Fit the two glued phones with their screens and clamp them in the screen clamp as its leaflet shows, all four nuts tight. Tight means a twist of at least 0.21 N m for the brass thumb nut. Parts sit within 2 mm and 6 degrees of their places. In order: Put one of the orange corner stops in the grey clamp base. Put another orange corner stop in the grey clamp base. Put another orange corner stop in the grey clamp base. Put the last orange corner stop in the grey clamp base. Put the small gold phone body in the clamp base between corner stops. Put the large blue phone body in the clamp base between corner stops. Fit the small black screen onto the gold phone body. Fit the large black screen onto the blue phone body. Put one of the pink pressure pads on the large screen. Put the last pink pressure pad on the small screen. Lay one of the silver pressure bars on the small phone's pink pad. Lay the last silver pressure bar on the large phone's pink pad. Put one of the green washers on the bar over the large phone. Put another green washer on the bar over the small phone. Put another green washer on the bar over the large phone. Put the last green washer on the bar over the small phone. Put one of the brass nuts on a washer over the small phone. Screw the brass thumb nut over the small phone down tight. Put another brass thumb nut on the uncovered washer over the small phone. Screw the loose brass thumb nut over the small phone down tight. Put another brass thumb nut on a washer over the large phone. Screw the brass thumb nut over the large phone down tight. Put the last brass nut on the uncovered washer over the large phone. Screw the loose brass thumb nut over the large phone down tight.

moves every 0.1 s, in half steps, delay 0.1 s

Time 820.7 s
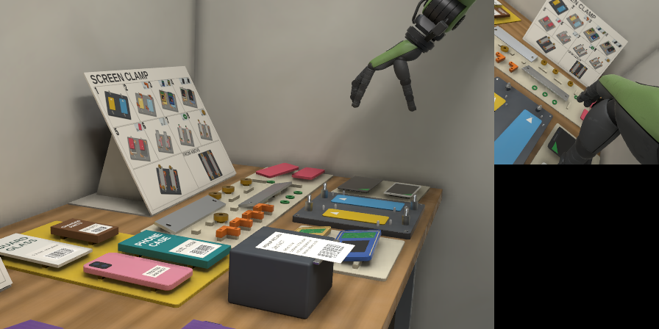C511 R574534582500600500405500531096t515488623i521606624m504606625r487607622e642428566

hold
Rm500498500
Ri498500500m500481499r500489501
Ri496500500m500456485r500458494
Ri495500500m502444462r502436467
Rm502458456r503448447
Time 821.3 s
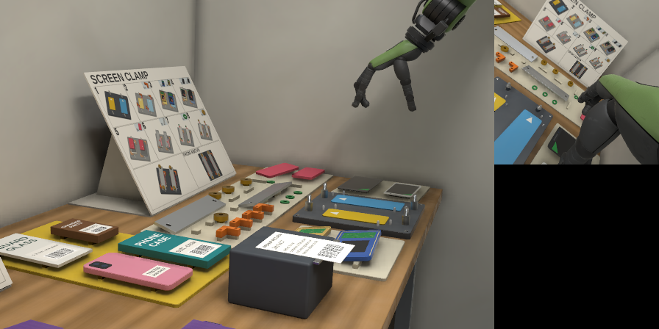C511 R574534582500600500405500531086t515488623i518605624m504573618r487578620e642428566

Ri498500500m502481468r502476456
Rr501496478
Rm500499494r500499493
Rt500501500i500499500m500500495r500500495
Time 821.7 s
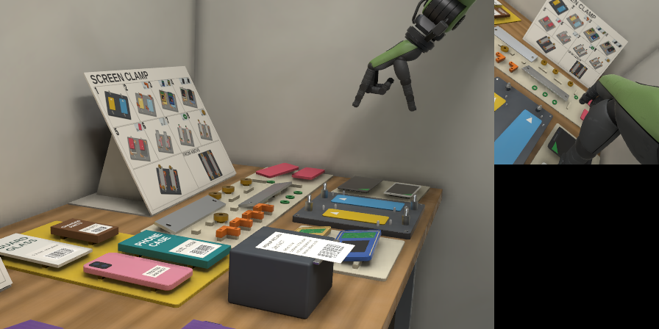C511 R574534582500600500405500531071t515488623i516605624m506543579r490539570e642428566

R502502511505504504500t500509501i499491501r500501496
R504506528511510508500t500513501i500488501
R507512543518516513500t500515501i500485501
R507520553522522514500t500513500i500486500
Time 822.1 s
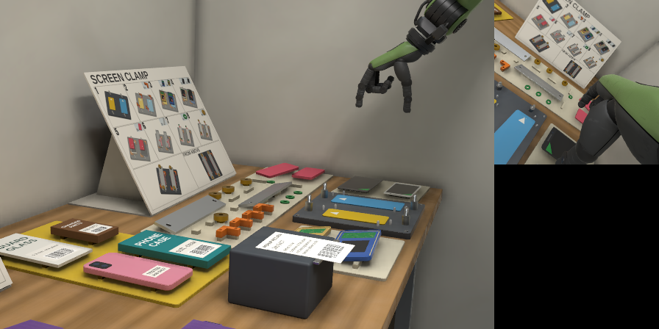C511 R574535586496600505406495535056t515498624i515595625m506543574r490540566e645431564

R506532558526524512500t500513500i500487500
R502544560527524508500t500514500i500488500
R492558544527522501500t500508500i500494500
R471570521525520494500t501518498i501483498m500500497r500500498
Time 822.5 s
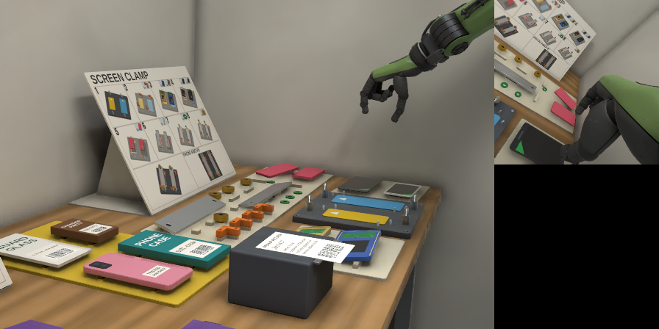C511 R576541598491597523414481548032t515514624i515579625m506543574r490540566e654451554

R448572488516516489500t500502500i500498500m501500500r500500501
R430562459506510489500t500505499i500493499r501500500
R419546441499506492500t499494501i499506501m500500502r500500501
R418534433495502494500
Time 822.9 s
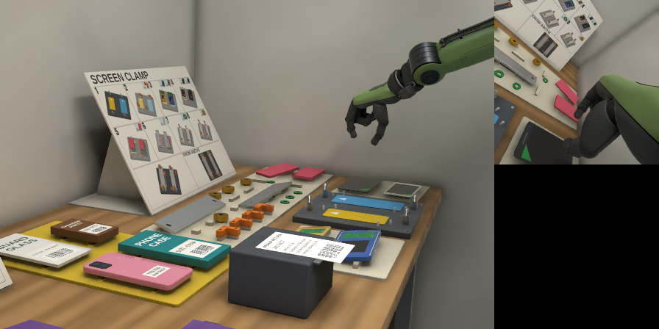C511 R566555595500595532418482554020t515522624i515571625m507543574r490540566e647478539

R421528432492498494500
R422526431492496494500
R422524428491494496500
R420522427491494496500
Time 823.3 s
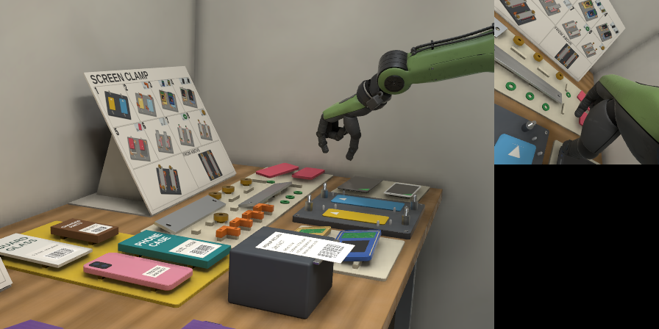C511 R549561581504596528417488554026t515518625i515575625m506543574r490540566e633491528

R422520428491492496500
R420518427490490497500
R423518426490488497500
R424518425490488497500
